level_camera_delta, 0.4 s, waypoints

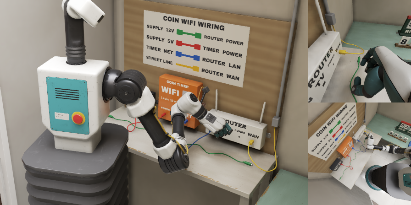R 325 841 1554, 40 83 38, 73 -4 -69, 18, tips 17 24 107, 17 71 108, 7 43 74, -10 40 66, -21 39 60. Base. Camera 969, 1 41 91, 100 -2 0

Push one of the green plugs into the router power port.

R576542462503558500501t500499500m500500500r500500499l501500499 B500500500
